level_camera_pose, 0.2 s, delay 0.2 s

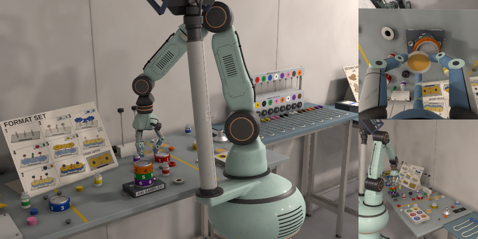R -133 542 1493, 0 100 0, -100 0 -9, 49, tips 0 -32 146, 28 17 146, -28 16 146. Base. Camera 1539, -1 27 96, 100 2 0
R467635623500600500400500491049t500500500i500500500m500500500 B500500500

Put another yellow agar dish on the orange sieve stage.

R464635618500600499400500491034t500508498i489495497m510494497
